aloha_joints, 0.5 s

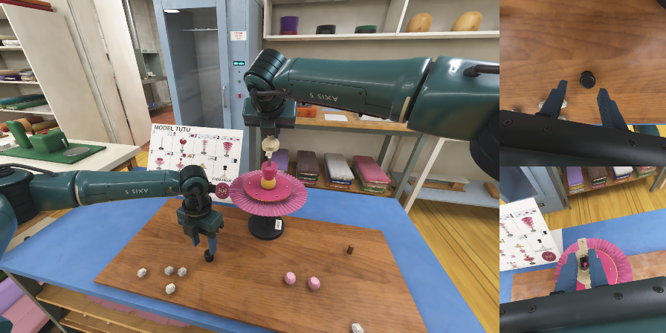R joints 117 -10 -102 57 -99 69 65, 609 125 350, 70 8 -71, 12 -99 0, 18. L joints 86 57 -97 108 -95 81 42, 433 260 72, 0 0 -100, -16 -99 0, 48. Torso joints 392. Base. Camera 116 28 526, 83 26 -49, 30 -95 0
[1.495, 1.002, -1.690, 1.889, -1.664, 1.408, 0.740, 0.43, 2.043, -0.176, -1.776, 0.996, -1.720, 1.210, 1.132, 0.16, 0.392, 0.000, 0.000, 0.000]

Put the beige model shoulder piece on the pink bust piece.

[1.495, 1.002, -1.689, 1.889, -1.664, 1.408, 0.740, 0.43, 1.998, -0.163, -1.817, 1.061, -1.771, 1.168, 1.208, 0.00, 0.392, 0.000, 0.000, 0.000]
